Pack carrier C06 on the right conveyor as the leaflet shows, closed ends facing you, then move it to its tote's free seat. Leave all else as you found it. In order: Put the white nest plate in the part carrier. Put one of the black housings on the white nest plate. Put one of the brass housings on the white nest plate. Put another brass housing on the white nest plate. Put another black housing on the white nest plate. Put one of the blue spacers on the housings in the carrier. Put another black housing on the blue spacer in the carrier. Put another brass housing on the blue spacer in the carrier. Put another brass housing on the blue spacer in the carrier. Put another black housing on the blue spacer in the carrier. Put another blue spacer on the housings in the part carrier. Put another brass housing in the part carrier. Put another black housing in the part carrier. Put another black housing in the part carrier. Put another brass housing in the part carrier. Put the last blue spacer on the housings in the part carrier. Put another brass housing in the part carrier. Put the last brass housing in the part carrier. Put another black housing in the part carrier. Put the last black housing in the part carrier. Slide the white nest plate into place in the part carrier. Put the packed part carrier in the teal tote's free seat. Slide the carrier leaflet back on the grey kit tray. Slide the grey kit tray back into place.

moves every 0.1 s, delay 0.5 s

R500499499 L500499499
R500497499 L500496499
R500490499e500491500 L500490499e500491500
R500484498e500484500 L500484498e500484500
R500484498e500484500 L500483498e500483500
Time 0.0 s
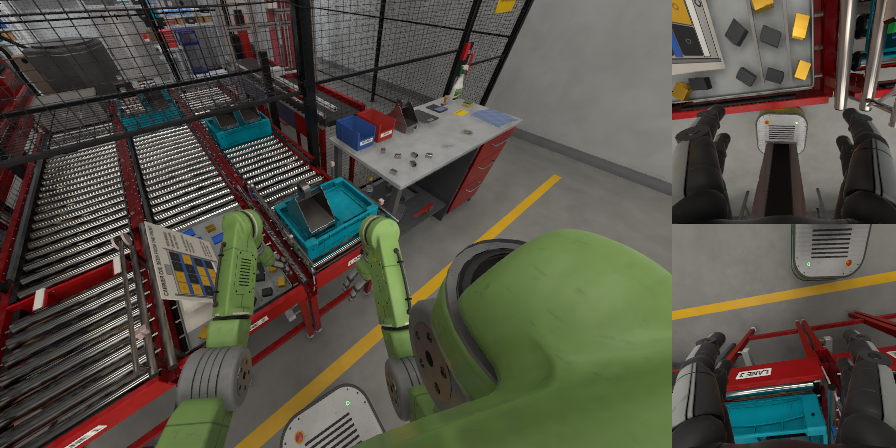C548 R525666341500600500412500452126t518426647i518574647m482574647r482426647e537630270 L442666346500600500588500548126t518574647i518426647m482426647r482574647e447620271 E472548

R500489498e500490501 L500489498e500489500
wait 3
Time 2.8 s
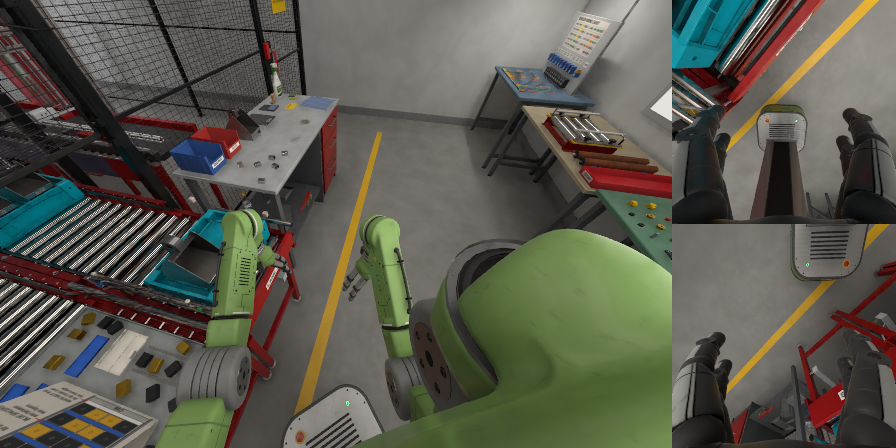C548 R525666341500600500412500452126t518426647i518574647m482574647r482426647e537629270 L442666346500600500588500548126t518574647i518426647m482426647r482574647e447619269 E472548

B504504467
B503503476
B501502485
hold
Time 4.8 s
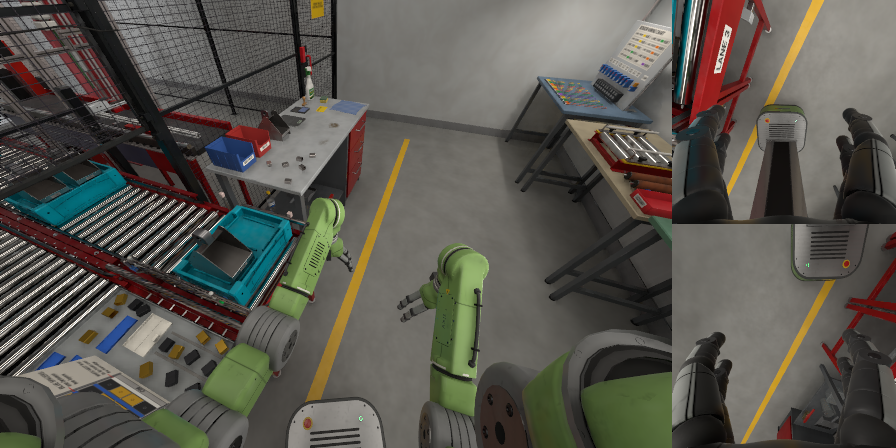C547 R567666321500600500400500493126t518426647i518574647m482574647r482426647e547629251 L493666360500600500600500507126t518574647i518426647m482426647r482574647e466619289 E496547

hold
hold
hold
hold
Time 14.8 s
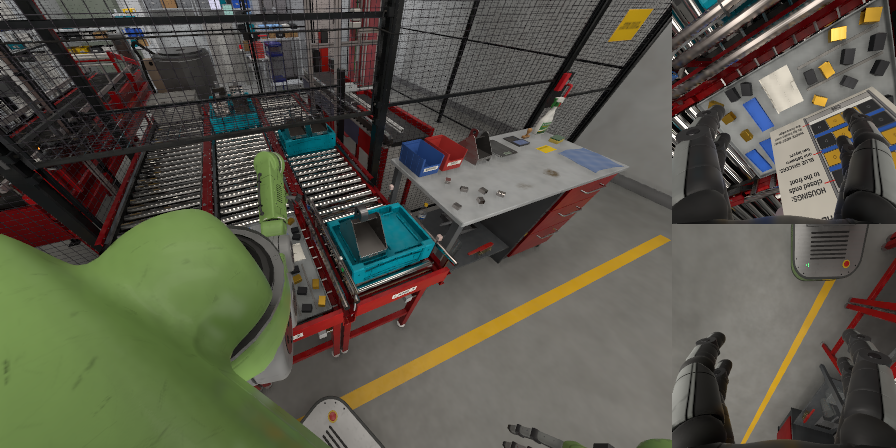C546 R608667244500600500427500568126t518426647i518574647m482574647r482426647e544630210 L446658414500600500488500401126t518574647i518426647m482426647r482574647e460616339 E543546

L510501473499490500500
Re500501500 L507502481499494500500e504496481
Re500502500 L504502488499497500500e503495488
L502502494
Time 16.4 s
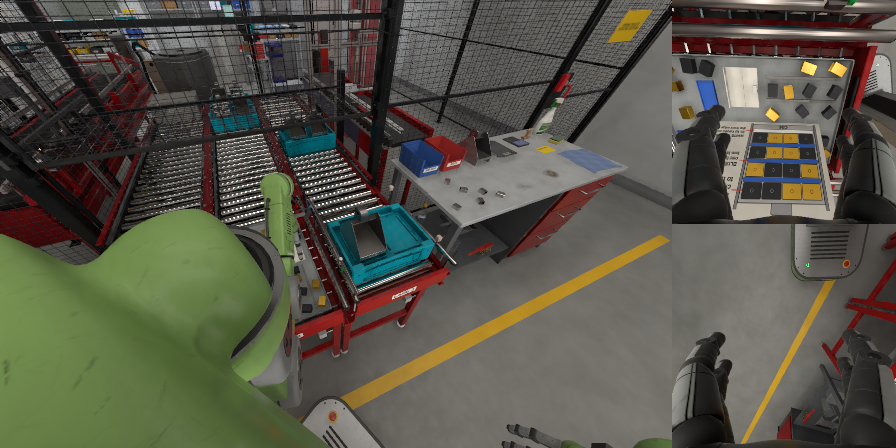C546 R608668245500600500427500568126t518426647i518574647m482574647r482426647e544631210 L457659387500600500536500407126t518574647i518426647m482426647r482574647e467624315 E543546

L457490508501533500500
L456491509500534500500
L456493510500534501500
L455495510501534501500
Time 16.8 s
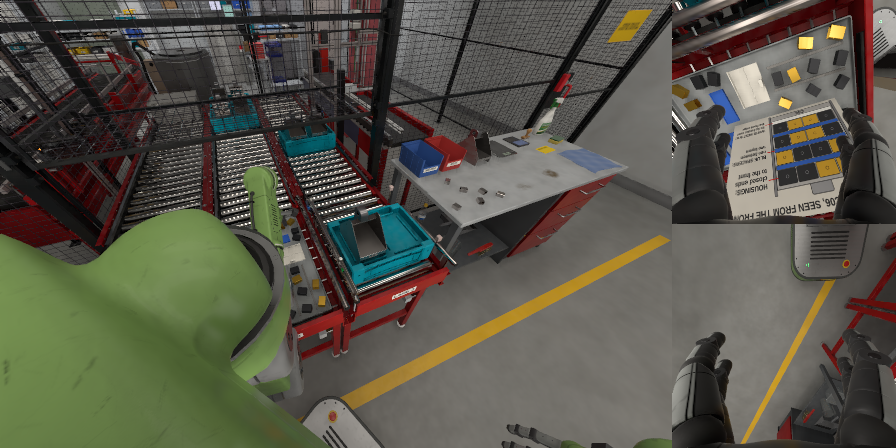C546 R608668244500600500427500568126t518426647i518574647m482574647r482426647e544631210 L444655390500600500499500400126t518574647i518426647m482426647r482574647e462618318 E543546

L456497508501534500500
L458499507501533500500
L460503506502533501500
L461506505502534501500
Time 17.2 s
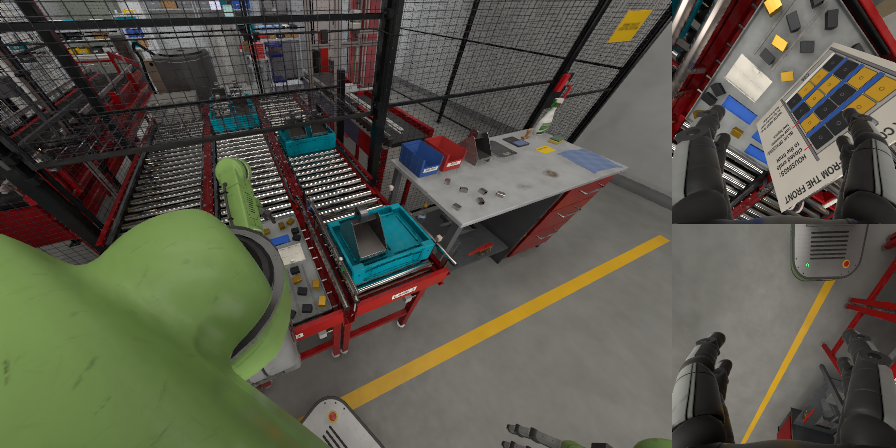C546 R608668245500600500427500568126t518426647i518574647m482574647r482426647e544631210 L424652394501600499449500414126t518574647i518426647m482426647r482574647e453610325 E543546

L465509503501532501500
L469510502501529501500
L474510501501525501500
L479509501501520501500
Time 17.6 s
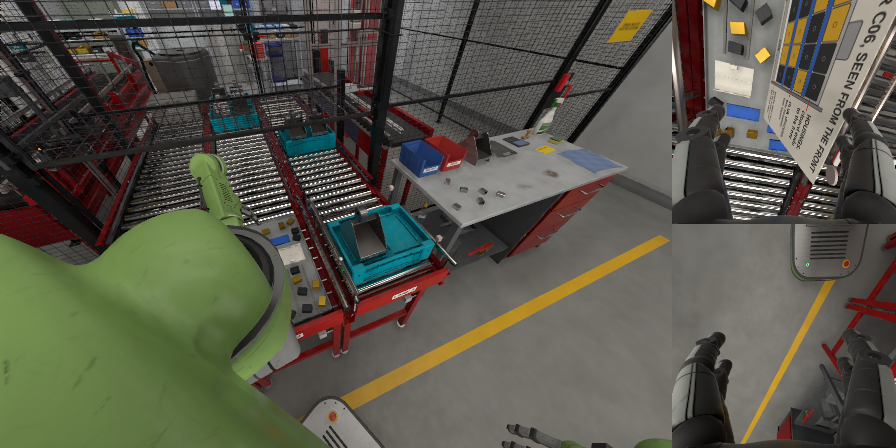C546 R608668244500600500427500568126t518426647i518574647m482574647r482426647e544631210 L405651398501600499413500450126t518574647i518426647m482426647r482574647e443602331 E543546

L486508500501513501500
L493507499501508501500e496506501
L497504499501504501500
hold
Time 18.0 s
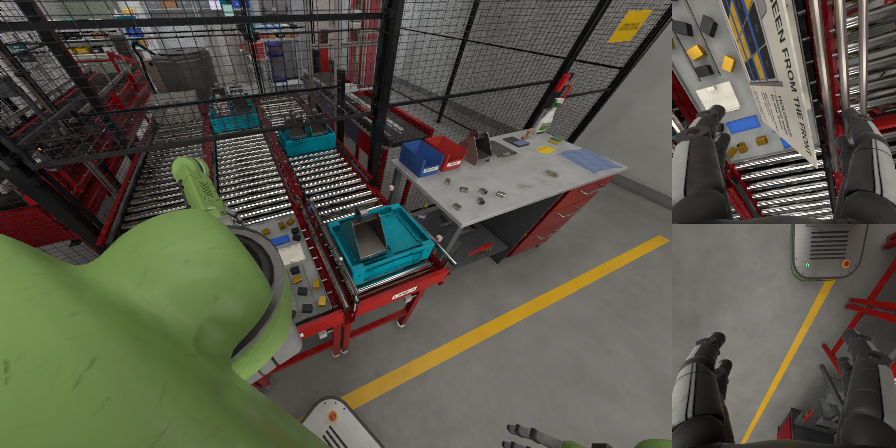C546 R608668244500600500427500568126t518426647i518574647m482574647r482426647e544631210 L390656400501600499400501495126t518574647i518426647m482426647r482574647e434596336 E543546

hold
hold
hold
L508492501500504500500
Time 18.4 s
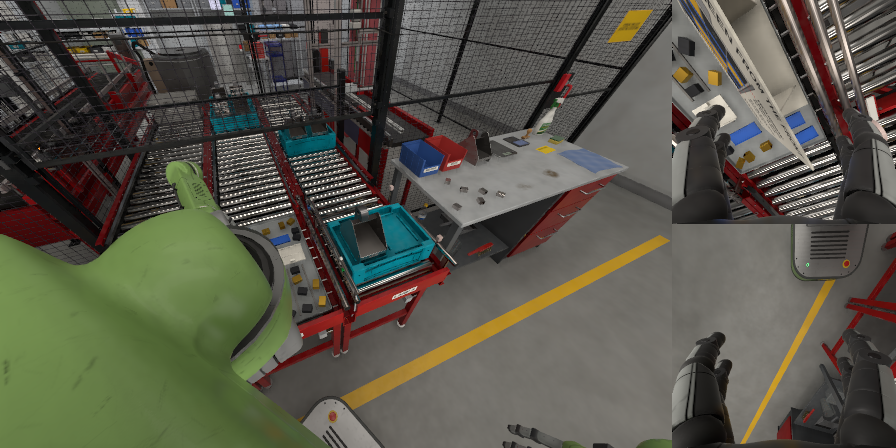C546 R608667244500600500427500568126t518426647i518574647m482574647r482426647e545631210 L385659400500600499401500514126t518574647i518426647m482426647r482574647e430594337 E543546

L517484503500509500500
L525479505500512500500
L532479507500514500500
L534488510500512500500
L533502512500508500500
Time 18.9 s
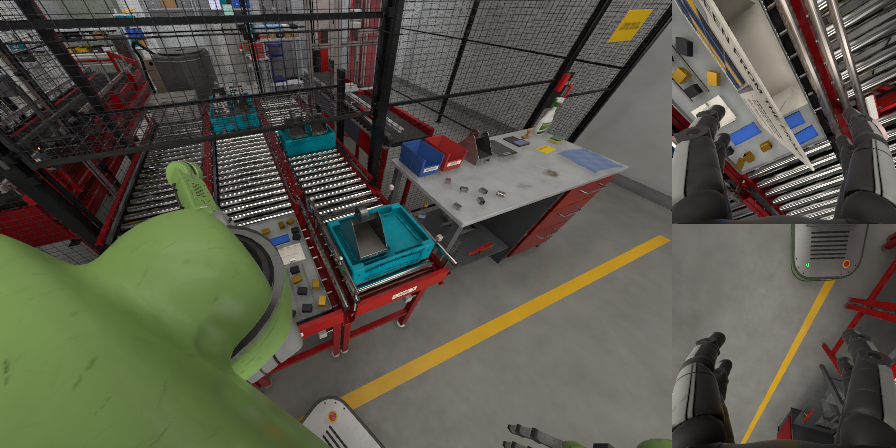C546 R608667244500600500427500568126t518426647i518574647m482574647r482426647e544631210 L385659400500600500401500514126t518574647i518426647m482426647r482574647e429595337 E543546

L533516515500505500500
L532526516500505499500
L530531514500510499500
L526531510501515499500
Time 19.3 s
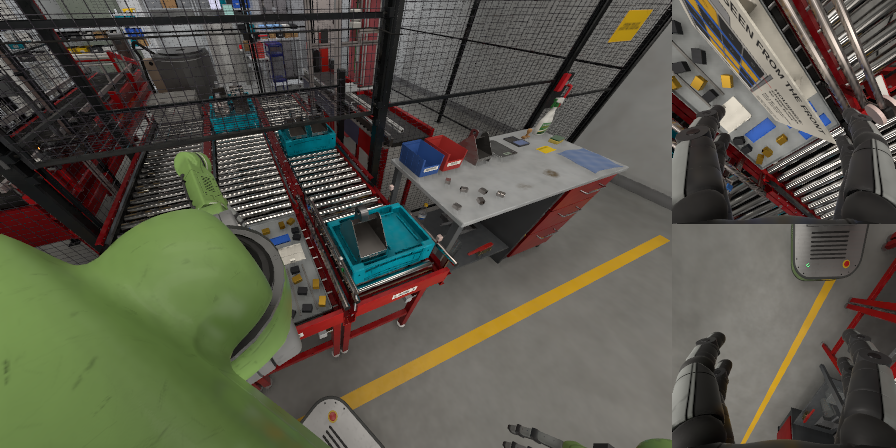C546 R608667244500600500427500568126t518426647i518574647m482574647r482426647e545631210 L395651403500600500405499531126t518574647i518426647m482426647r482574647e436594337 E543546

L520528505501515499500
L513523502501512500500
L507517501501508500500
L503512499
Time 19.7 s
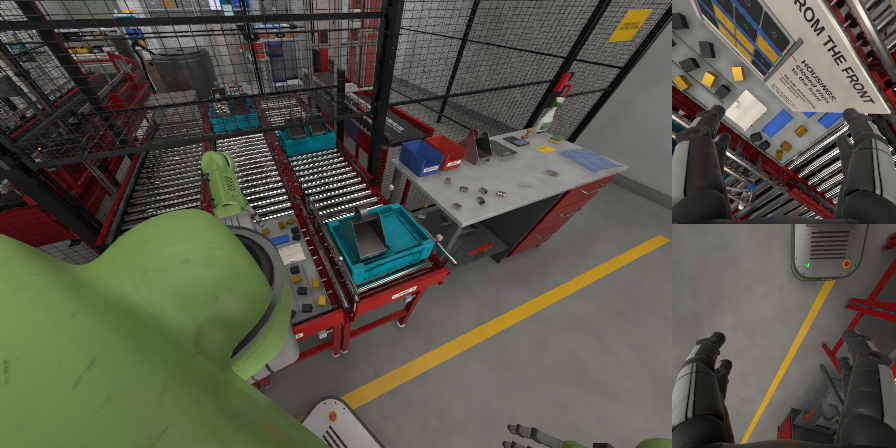C546 R608667244500600500427500568126t518426647i518574647m482574647r482426647e544631210 L409657410500600500409500541126t518574647i518426647m482426647r482574647e442597340 E543546

L501506498
L500501498500500500500
L500499499
hold
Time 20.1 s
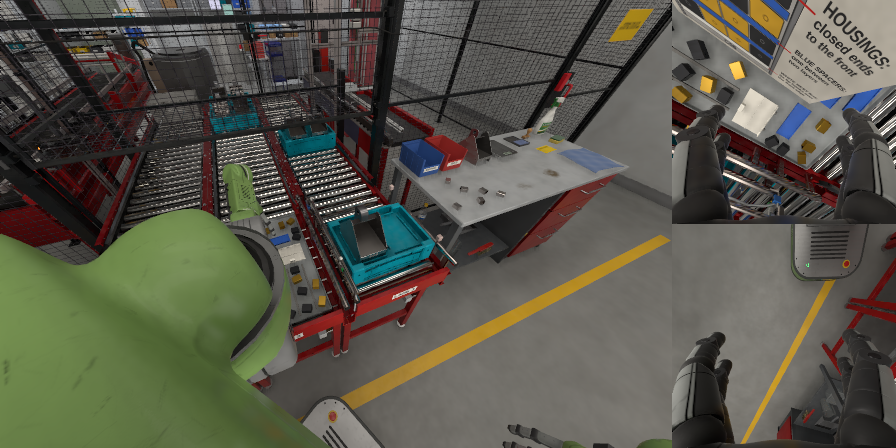C546 R608667244500600500427500568126t518426647i518574647m482574647r482426647e544631210 L418670414500600500419500559126t518574647i518426647m482426647r482574647e446602342 E543546

hold
hold
L509502498501505501500t500494500i500506500m500506500r500494500
L519506499501510501500t500489500i500511500m500511500r500489500
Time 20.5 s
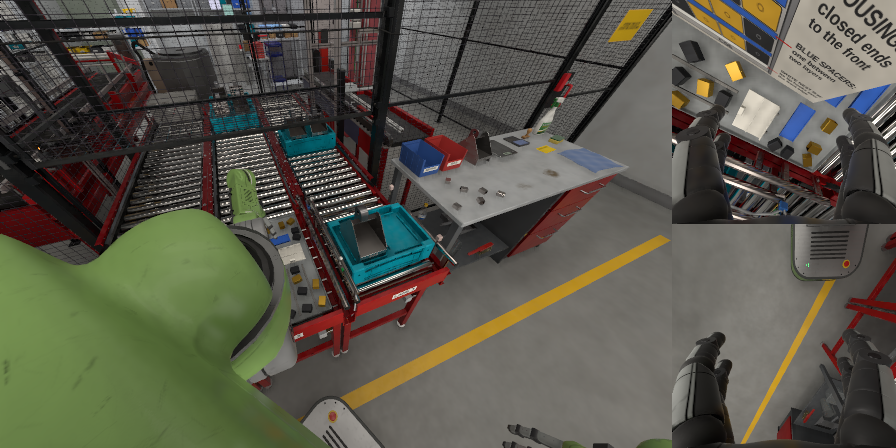C546 R608667244500600500427500568126t518426647i518574647m482574647r482426647e544631210 L419674414501600500421500561126t518574647i518426647m482426647r482574647e447603342 E543546

L526509499501516502500t500488500i500512500m500512500r500488500
L529508499502520502500t500491500i500510500m500510500r500490500
L530510498502521501500t500494500i500504500m500504500r500496500
L528510498502520501500t500500501i500503501m500503501r500497501
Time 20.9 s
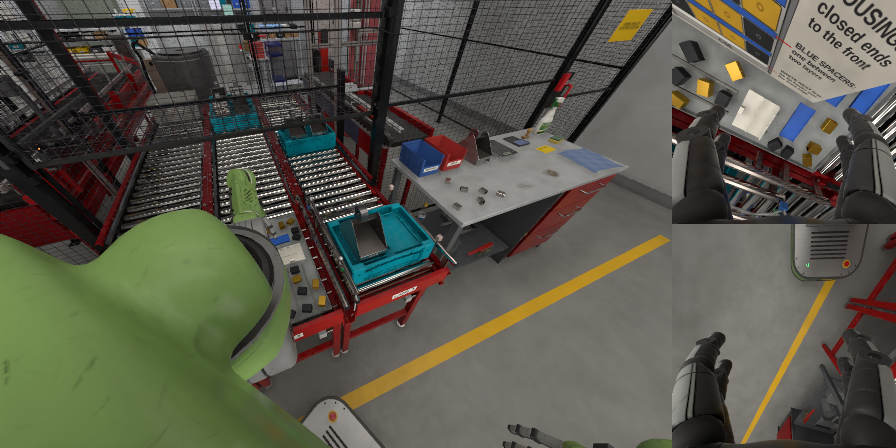C546 R608667244500600500427500568126t518426647i518574647m482574647r482426647e544631210 L420674414500600500422500562126t518574647i518426647m482426647r482574647e447603342 E543546

L524510498502518501500t500495501i500517501m500517501r500483501
L521509498501514500500t500502500i500502500m500502500r500498500
L514509498501508500500t500498500i500503500m500503500r500497500
L506508499501503500500t500501499i500492499m500492499r500508499
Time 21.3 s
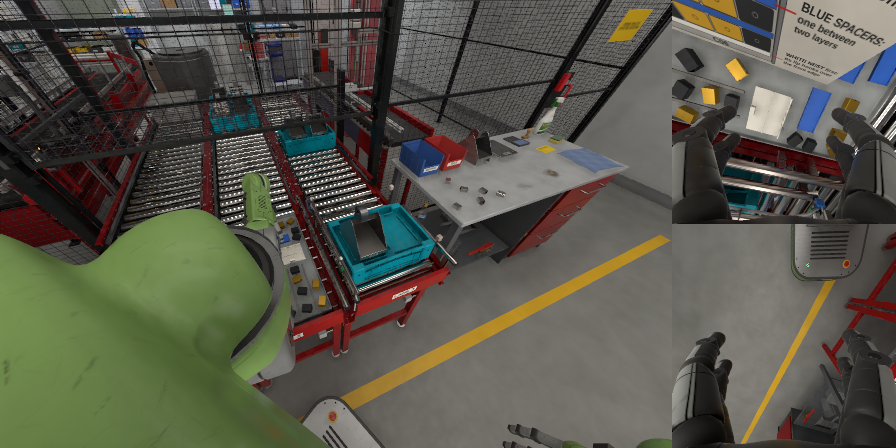C546 R608667244500600500427500568126t518426647i518574647m482574647r482426647e544631210 L431678414498600503440497580105t518560647i518440647m482440647r482560647e453608339 E543546

L502504499500501500500
hold
L500499498
hold
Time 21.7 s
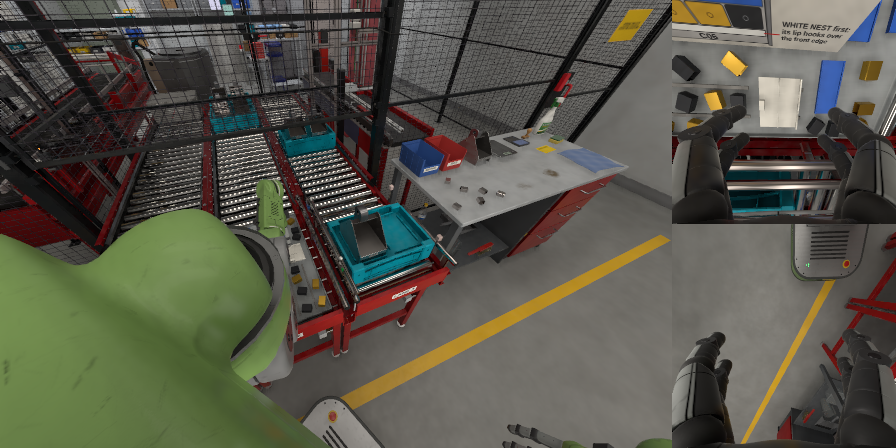C546 R608667244500600500427500568126t518426647i518574647m482574647r482426647e544631210 L441683414498600505462495592094t518558648i518448648m482448648r482552648e459613336 E543546

hold
B504497500
B509494501
B509495501
hold
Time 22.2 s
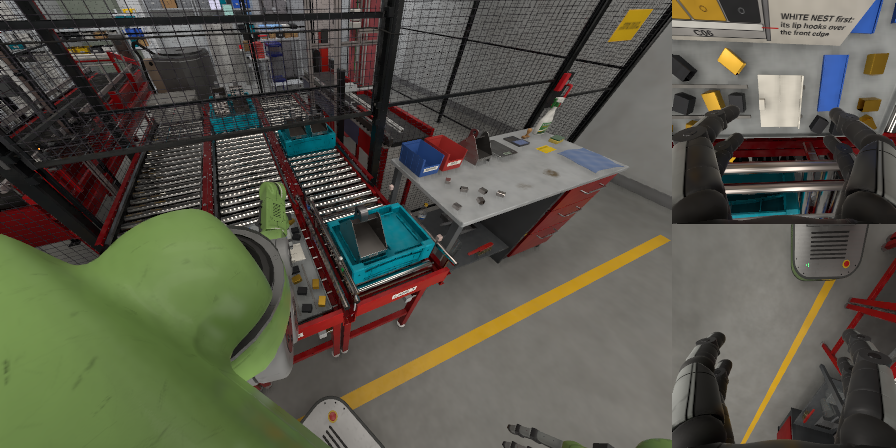C546 R608667244500600500427500568126t518426647i518574647m482574647r482426647e544631210 L442685414498600505463495593100t518558647i518442647m482442647r482558647e459614336 E543546

hold
hold
hold
hold
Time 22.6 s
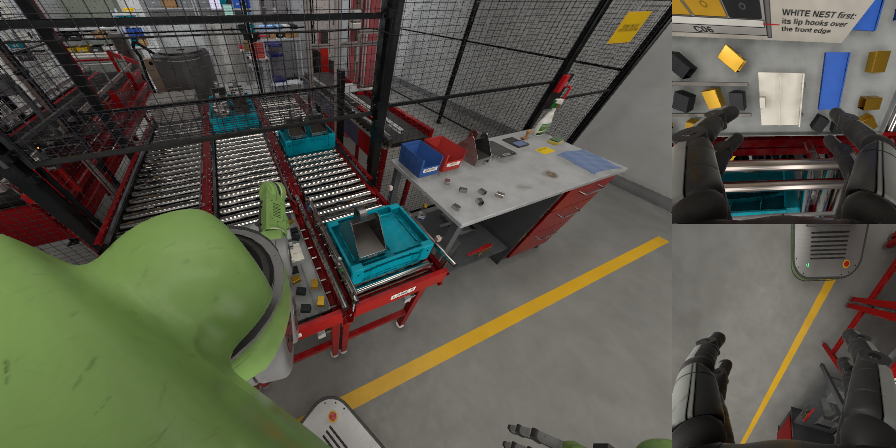C545 R608667244500600500427500568126t518426647i518574647m482574647r482426647e545631210 L443685415498600505463495593101t518558647i518442647m482442647r482558647e460614336 E543546

hold
hold
hold
hold
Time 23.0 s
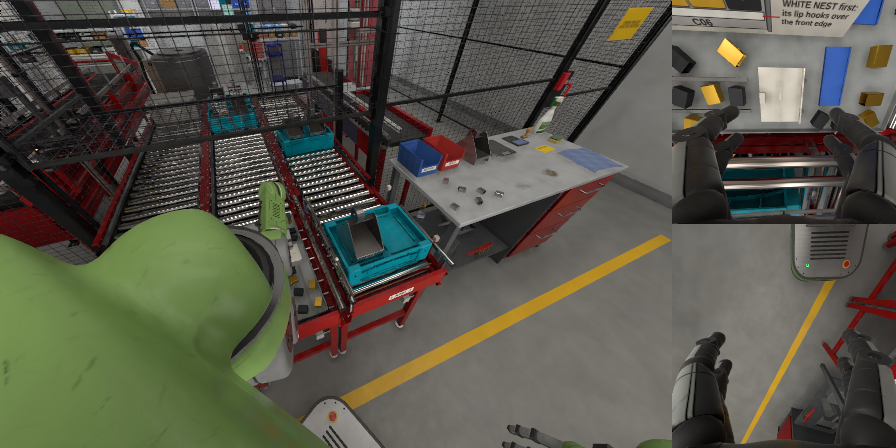C546 R607667244500600500427500568126t518426647i518574647m482574647r482426647e543631210 L442685414498600505463495593101t518558647i518442647m482442647r482558647e459614335 E543546

hold
R499501498 L499501498
R500508498e501508500 L499507498e500508500
R500516499e501516500 L500515499e500516501
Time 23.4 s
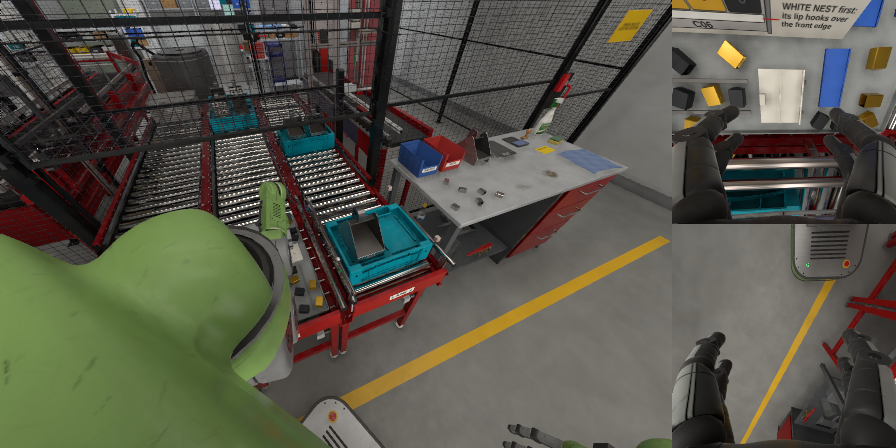C546 R608667244500600500427500568126t518426647i518574647m482574647r482426647e545631210 L443685415498600505463495593101t518558647i518442647m482442647r482558647e460614336 E543546

R500521499e500521500 L501520499e500520501
R501521499e500521500 L501519499e500520500
R501516499e501517500 L501514499e500518500
R500507499 L500506499
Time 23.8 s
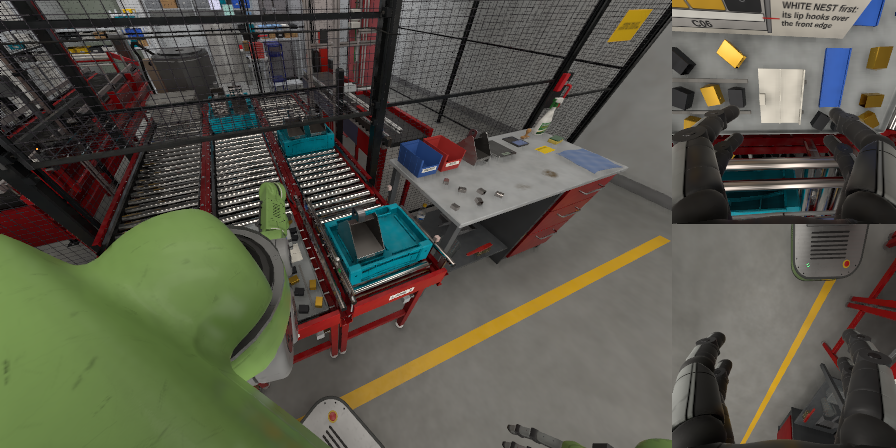C546 R608667244500600500427500568126t518426647i518574647m482574647r482426647e544631210 L442685414498600505463495593101t518558647i518442647m482442647r482558647e460614336 E543546

R499501498
hold
hold
hold
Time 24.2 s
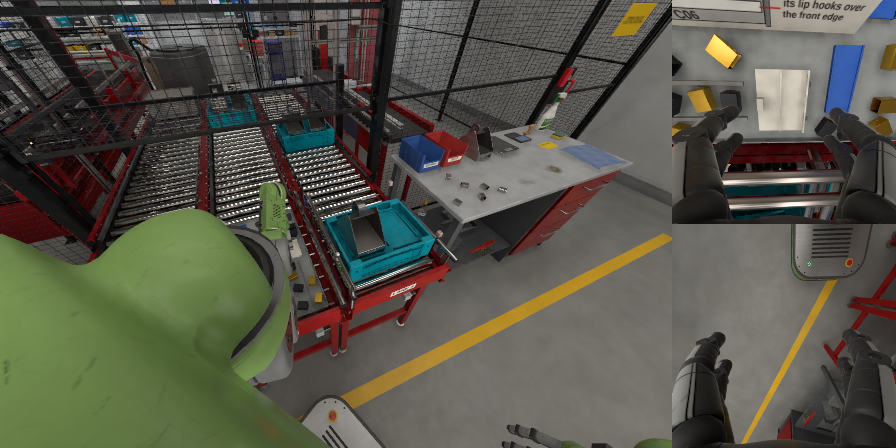C546 R608668244500600500427500568126t518426647i518574647m482574647r482426647e544630210 L442685414498600505463495593101t518558647i518442647m482442647r482558647e459613336 E543546

L501507499
L501514498
L500514498
L499509499
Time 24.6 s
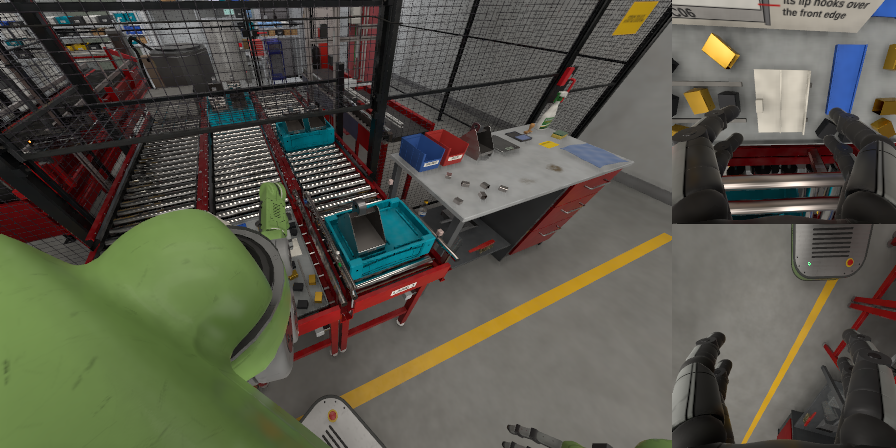C546 R608667244500600500427500568126t518426647i518574647m482574647r482426647e544631210 L442685414498600505463495593101t518558647i518442647m482442647r482558647e459614336 E543546

L500505499
hold
L500499498
hold
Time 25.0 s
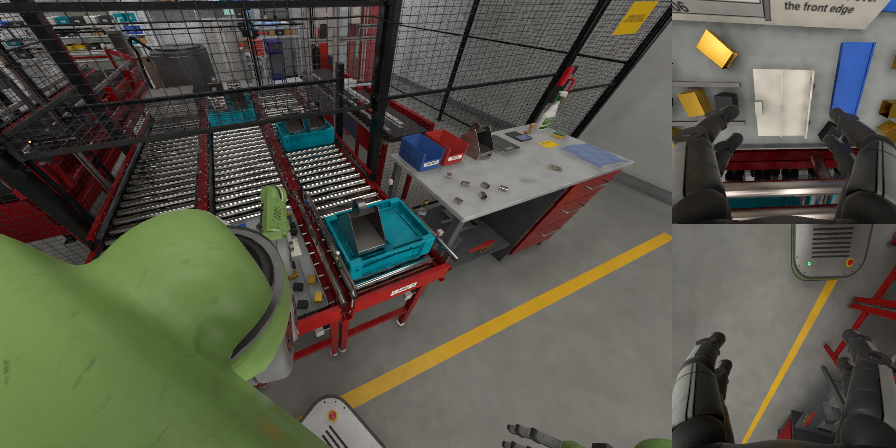C546 R608668244500600500427500568126t518426647i518574647m482574647r482426647e544631210 L443689414498600505463495593101t518558647i518442647m482442647r482558647e459615336 E543546

hold
L500499499
hold
hold
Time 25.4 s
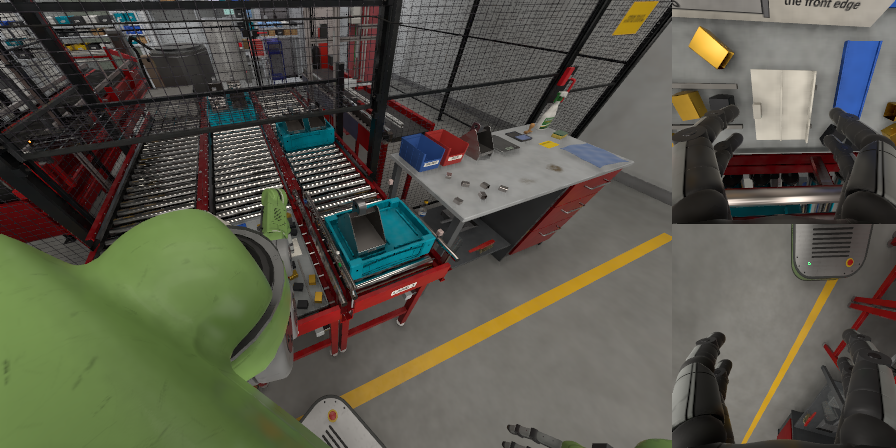C546 R608668244500600500427500568126t518426647i518574647m482574647r482426647e544631210 L443692414498600505463495593101t518558647i518442647m482442647r482558647e459616337 E543546

L500507499
L500515499500500499500
L500519499
L500519498
L500517498
L500512499
L500509499
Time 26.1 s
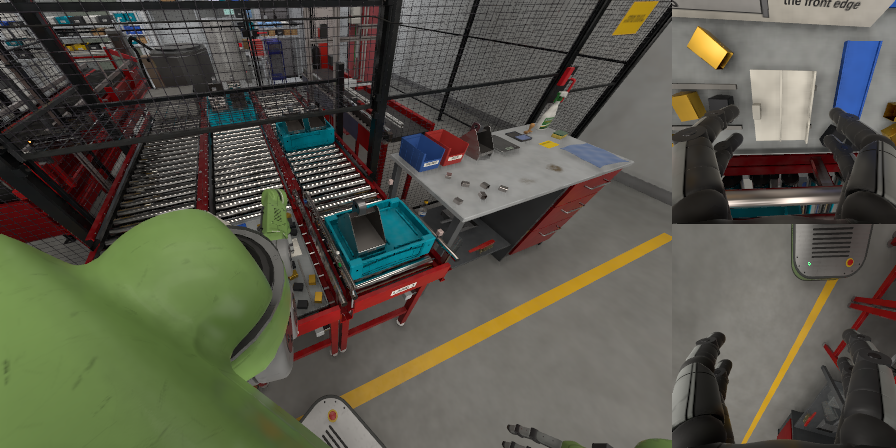C546 R608668244500600500427500568126t518426647i518574647m482574647r482426647e544631210 L442693414498600505463495593101t518558647i518442647m482442647r482558647e459616337 E543546

L500507498t500494500i500502500m500502500r500498500
Lt500492500i500507500m500507500r500493500
L500500499t500494500i500511500m500511500r500490500
Lt500498500m500504500r500496500
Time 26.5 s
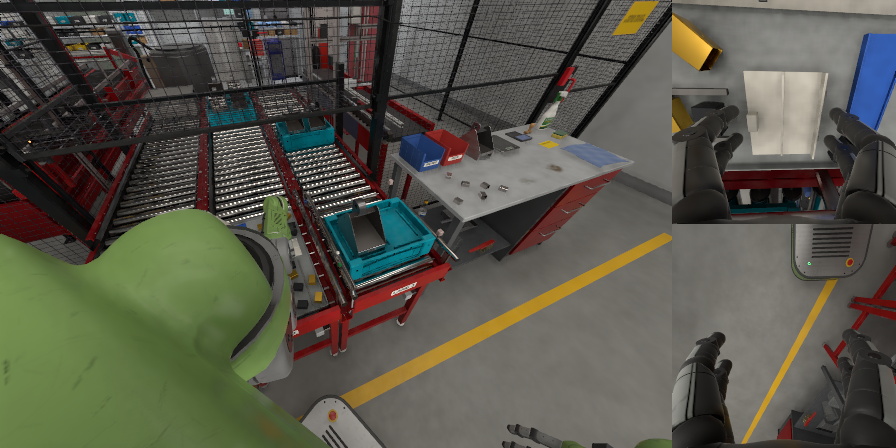C546 R608668244500600500427500568126t518426647i518574647m482574647r482426647e544631210 L443702414499600504463495593101t518558647i518442647m482442647r482558647e459617339 E543546

Lt500504500i500505500m500499500r500496500
Lt500501500m500504500r500496500
Lt500496500i500510500m500510500r500489500
Lt500491500i500515500m500516500r500484500
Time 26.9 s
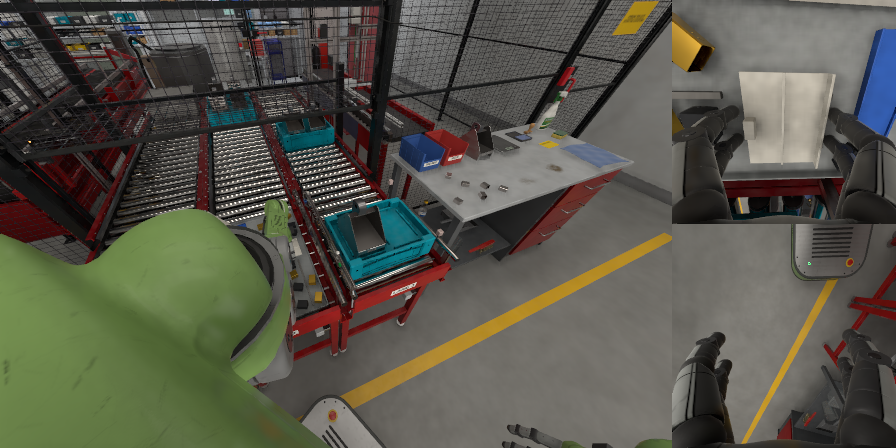C546 R608668244500600500427500568126t518426647i518574647m482574647r482426647e544631210 L442705414499600505463495593095t518554647i518443647m482443647r482556647e458617340 E543546

hold
hold
hold
L500498499
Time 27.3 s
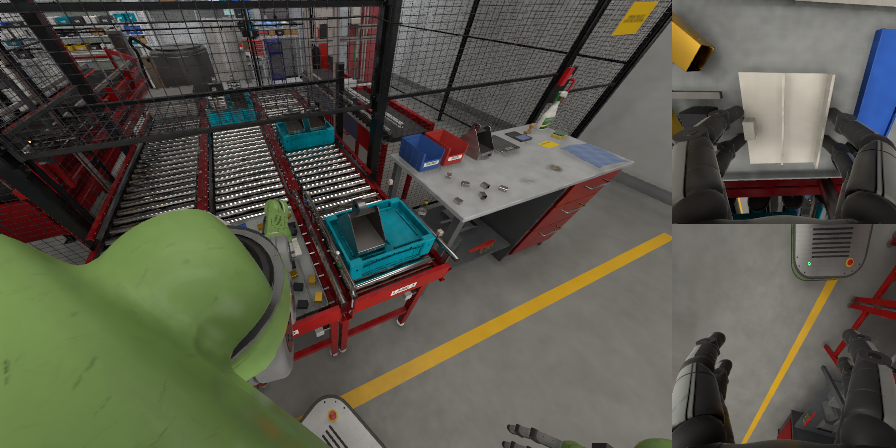C546 R608668244500600500427500568126t518426647i518574647m482574647r482426647e544631210 L442705415499600505463495593091t518554647i518448646m482447647r482553647e458616340 E543546

L500496499
L500493499m500513500
L500489499
L500481499
L501473498
L506465495
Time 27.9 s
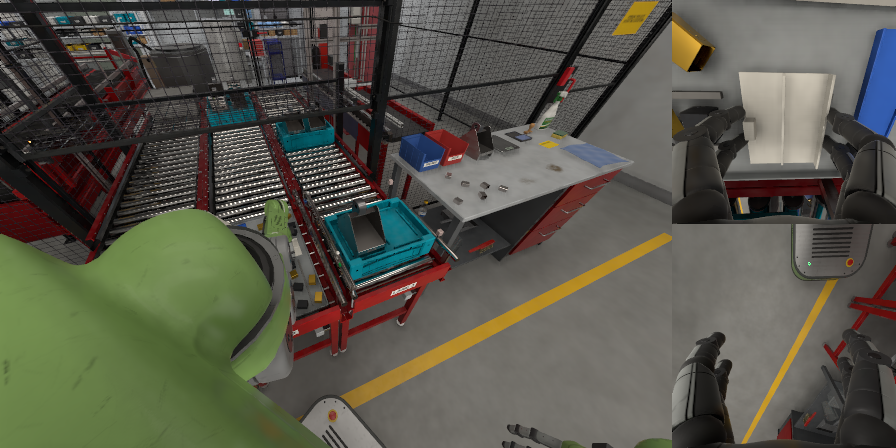C546 R608668244500600500427500568126t518426647i518574647m482574647r482426647e544631210 L442705414499600504463495593087t518552647i518449646m482449647r482552647e458617340 E543546

L514460490
L523455486
L529452482499500499500
L533452480
